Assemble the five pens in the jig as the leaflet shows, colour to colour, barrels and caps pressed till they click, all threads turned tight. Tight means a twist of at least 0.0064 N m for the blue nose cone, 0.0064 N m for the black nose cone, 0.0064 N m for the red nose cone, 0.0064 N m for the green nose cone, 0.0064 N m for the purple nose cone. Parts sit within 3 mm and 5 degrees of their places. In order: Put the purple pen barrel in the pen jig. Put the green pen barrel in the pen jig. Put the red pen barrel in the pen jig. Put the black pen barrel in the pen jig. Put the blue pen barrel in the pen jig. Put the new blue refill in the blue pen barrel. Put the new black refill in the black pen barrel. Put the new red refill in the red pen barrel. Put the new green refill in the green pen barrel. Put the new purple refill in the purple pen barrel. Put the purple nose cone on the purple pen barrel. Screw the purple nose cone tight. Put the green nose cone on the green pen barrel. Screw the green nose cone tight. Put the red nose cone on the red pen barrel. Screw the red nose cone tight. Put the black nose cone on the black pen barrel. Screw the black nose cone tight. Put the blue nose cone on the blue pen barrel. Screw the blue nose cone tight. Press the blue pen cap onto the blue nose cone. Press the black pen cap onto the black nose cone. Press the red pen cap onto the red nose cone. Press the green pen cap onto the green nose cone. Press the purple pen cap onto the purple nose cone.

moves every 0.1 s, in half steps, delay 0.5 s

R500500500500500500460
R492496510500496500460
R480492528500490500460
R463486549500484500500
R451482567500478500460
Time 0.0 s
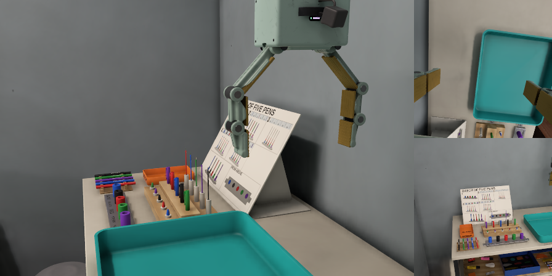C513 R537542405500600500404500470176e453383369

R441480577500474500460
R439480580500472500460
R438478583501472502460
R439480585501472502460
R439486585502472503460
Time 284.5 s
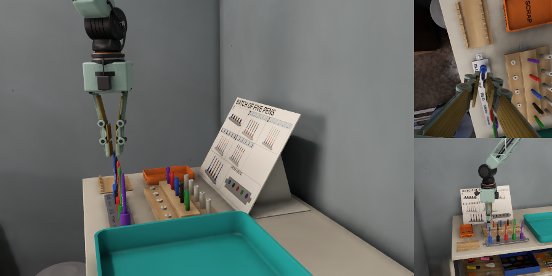C513 R434569524500600500600500496015e404404444

R558490485500442500500
R572502478498436501500
R576508473500436500500
R576510473500436500500
R576510473500436500500
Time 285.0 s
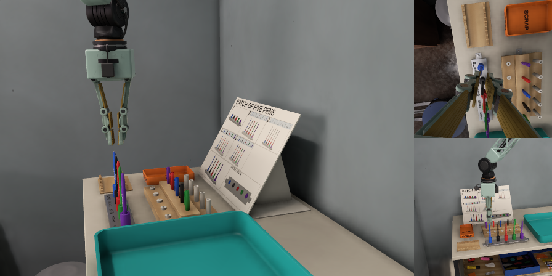C513 R437560525500600500599500511018e404400440

R571514476499436498500
R565518478501434497500
R555524482501434497500
R549530483501434497500
R537536487501434497500
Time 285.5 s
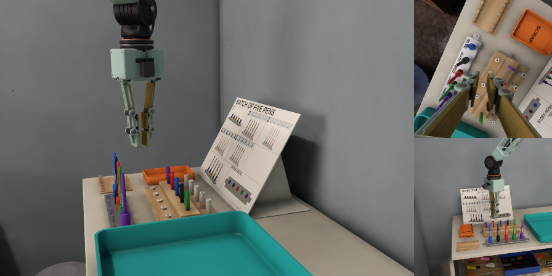C513 R454560519499600500579501561019e415401437

R533540488501436497500
R528540491501440497500
R523538494499446498500
R517528496499460498500
R512518497502474499500
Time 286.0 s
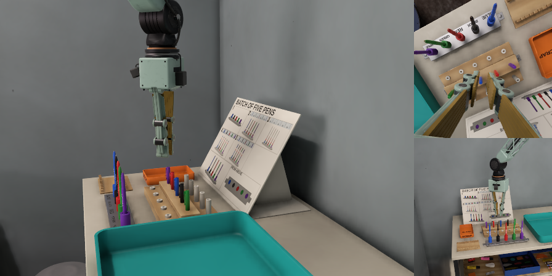C513 R472567513499600500521500598019e426405435

R505508497502486499500
hold
hold
hold
R500512500
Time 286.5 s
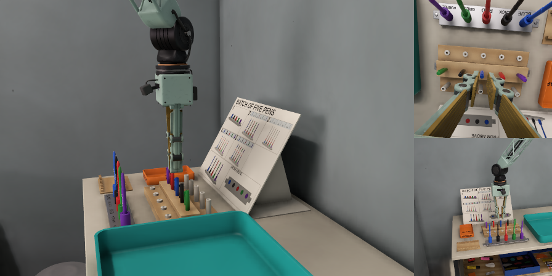C513 R478577511499600499473500596019e432412438

R500526500
R500536500
R500536500
R501528502
R500518500
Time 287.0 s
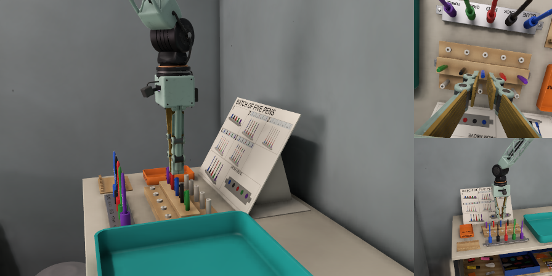C513 R479578510500600500469500595019e432412438

hold
hold
hold
R500500500500500500481
hold
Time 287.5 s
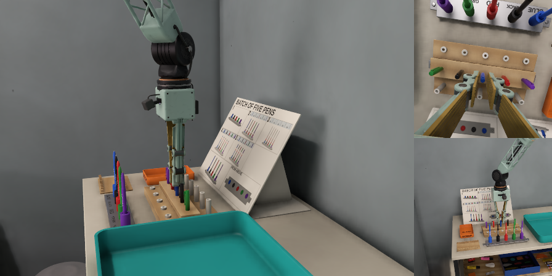C513 R479586510500600500469500595019e434417441

hold
hold
hold
hold
hold
hold
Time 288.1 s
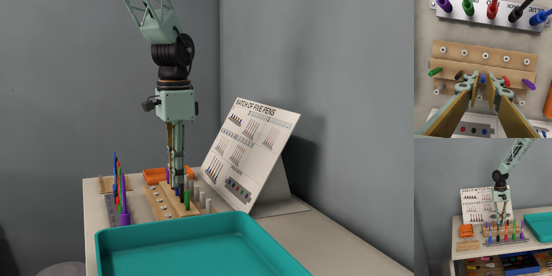C513 R479586510500600500469500595014e435417441

R500480500
R500458500
R496438501
R492430503
R483414504
R474406508
R454412514
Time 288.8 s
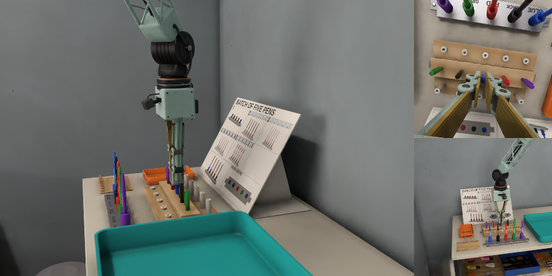C513 R479584510500600500469500595010e434416441

R435428522
R417452527
R407476530
R400494531
R400500531
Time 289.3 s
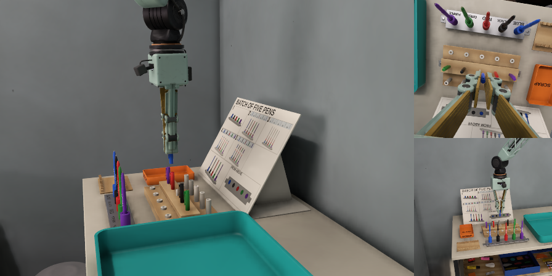C513 R474561512500600501469499595010e427404433

R405502531
R414504527
R442514518
R472522509
R492518503
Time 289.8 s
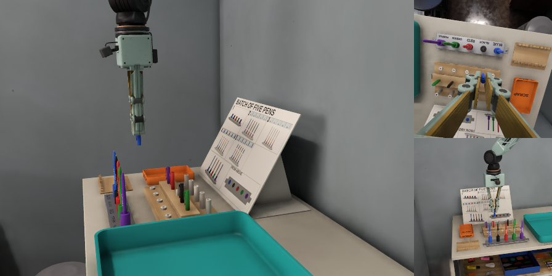C513 R450552519501600500469501595010e412397433

hold
hold
hold
R500510500
R501520502
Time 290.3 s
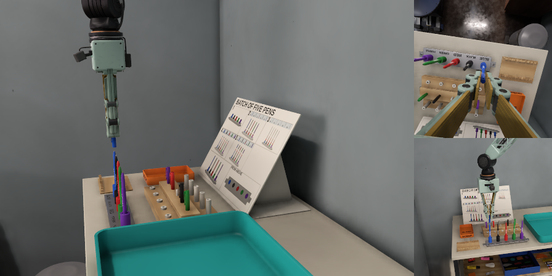C513 R434556525501600499469501595010e402397438

R501526502
R500524500
R500524500
R500526500
R500528500
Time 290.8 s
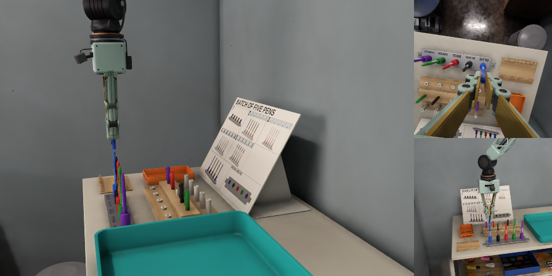C513 R434557525500600500469500595010e403398438

R500526500
R500520500
R500512500
R500506500
R500510500
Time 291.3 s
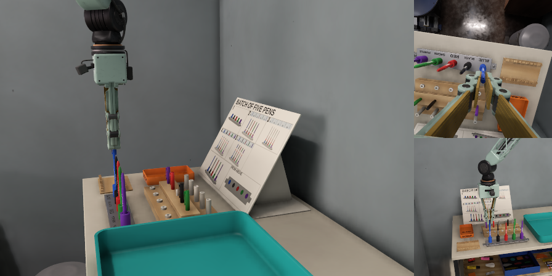C513 R434564525500600500469500595010e404401441

hold
hold
R500504500
R500500500500500500510
R500500500500500500509
hold
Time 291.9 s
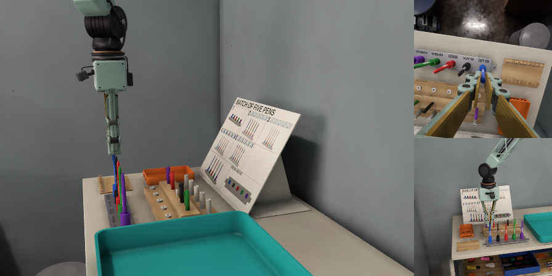C513 R434568525500600500469500595010e404403443

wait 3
R500482500
R502464499
R515456497
R534464494
R559482477
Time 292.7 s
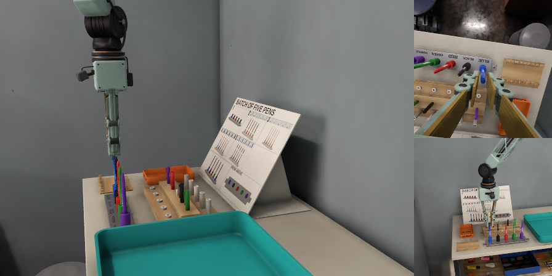C513 R434568525500600500469500595019e404403443

R577498457
R588508448
R588510448
R586512449
R586520449
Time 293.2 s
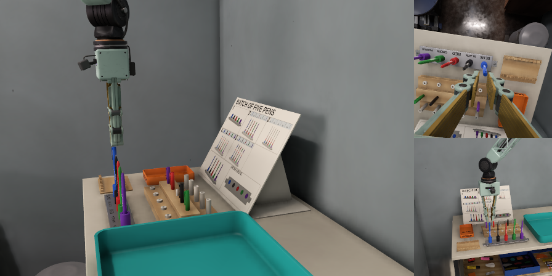C513 R437560524500600500469500595019e405399439

R582532449
R577542453
R568552461
R556556469
R539548479
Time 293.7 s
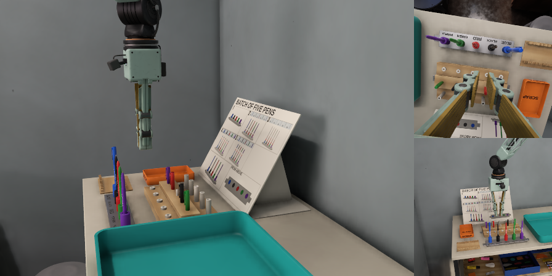C513 R460561511499600501469499595019e419399432

R523532487
R508514494
R503504498
hold
hold
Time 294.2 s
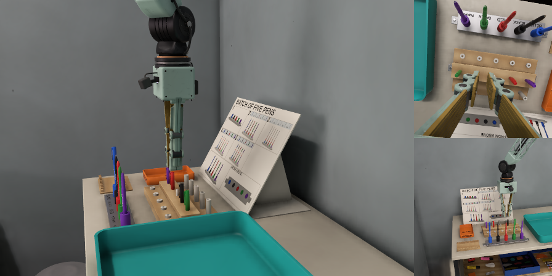C513 R480573499498600500469499595019e433405430

R499512503
R501526502
R500536500
R499536498
R500528500
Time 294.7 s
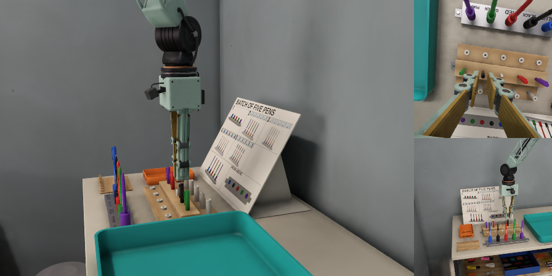C513 R483577497499600500469500595019e436407431

R501518502
R500508500
hold
hold
R499500498500500500481
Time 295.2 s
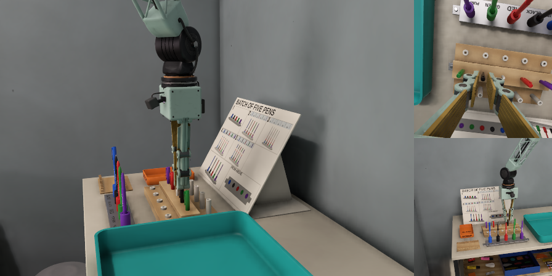C513 R483584497500600500469500595019e438411434

hold
R500500500
hold
hold
hold
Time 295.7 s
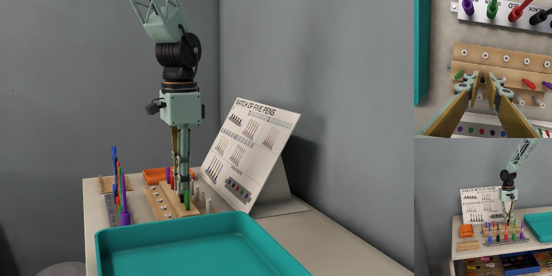C513 R483587497500600500469500595019e438413435

R500480500
R500458500
R496438501
R491428504
R483414504
R475406510
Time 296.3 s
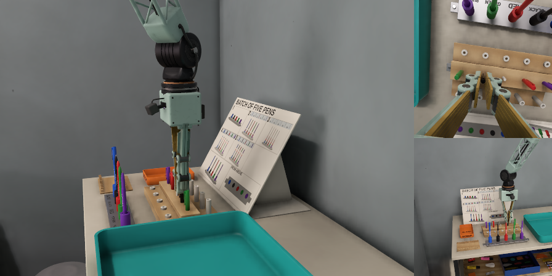C513 R483586497500600500469500595010e438413435

R454412514
R434428521
R417454527
R405476531
R400494531
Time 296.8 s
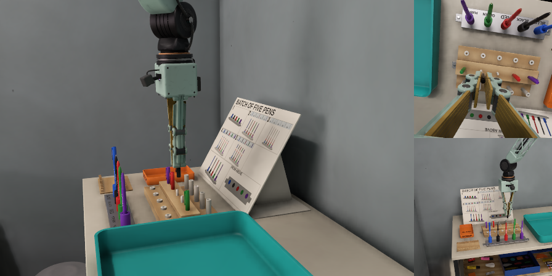C513 R481567498500600501469499595010e432402428

R400500531
R405502531
R414506527
R444514517
R472524509
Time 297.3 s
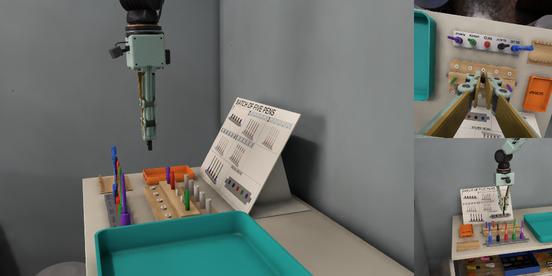C513 R460553505501600500469500595010e417392425

R489518502
hold
R502498499
hold
R501502502
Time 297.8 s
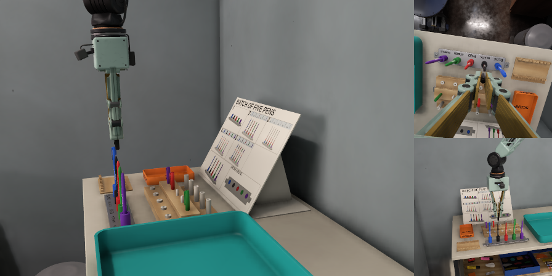C513 R439554511501600499469501595010e404391430

R501510502
R501518502
R498524501
R500524500
R500526500
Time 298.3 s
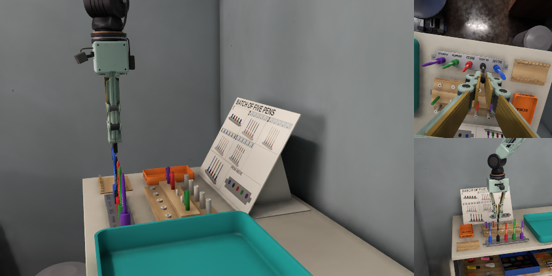C513 R438556511500600500469500595010e405392431

R500528500
R500528500
R500526500
R500518500
R500512500
